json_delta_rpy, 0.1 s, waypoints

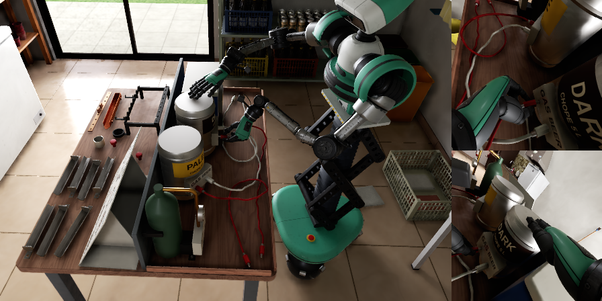R 580 -132 208, 28 18 -94, 80 50 33, 29, tips 56 104 74, 26 143 97, 3 154 102, -19 144 98, -40 122 85. L 535 -21 86, 65 -43 -63, -18 -89 43, 4, tips 14 -34 124, 16 -60 125, 7 -45 63, -10 -43 56, -22 -42 51. Base. Camera 746 1127 1080, -13 -72 -68, -98 18 0

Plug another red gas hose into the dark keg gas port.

{"right": {"position": {"x": -4.7, "y": -1.1, "z": -18.1}, "rotation": {"roll": -1.9, "pitch": 3.9, "yaw": 0.5}, "grip": 0.15, "thumb": {"thumb_x": 0.1, "thumb_y": -0.1, "thumb_z": 0.5}, "index": {"index_x": 1.2, "index_y": -6.7, "index_z": 6.7}, "middle": {"middle_x": 2.5, "middle_y": -17.8, "middle_z": 15.9}, "ring": {"ring_x": 1.2, "ring_y": -6.9, "ring_z": 7.1}, "little": {"little_x": 0.1, "little_y": -0.8, "little_z": 0.7}}, "left": {"position": {"x": 3.2, "y": -0.6, "z": -0.3}, "rotation": {"roll": 0.2, "pitch": 0.4, "yaw": 0.2}, "grip": 0.00, "thumb": {"thumb_x": 3.1, "thumb_y": -28.7, "thumb_z": -12.0}, "index": {"index_x": 5.8, "index_y": 27.8, "index_z": -12.9}, "middle": {"middle_x": 0.0, "middle_y": -0.1, "middle_z": 0.0}, "ring": {"ring_x": -0.1, "ring_y": -0.2, "ring_z": -0.3}, "little": {"little_x": 0.4, "little_y": 0.0, "little_z": 0.0}}, "base": {"forward": -0.1, "left": 0.0, "turn_left": 0.0}}
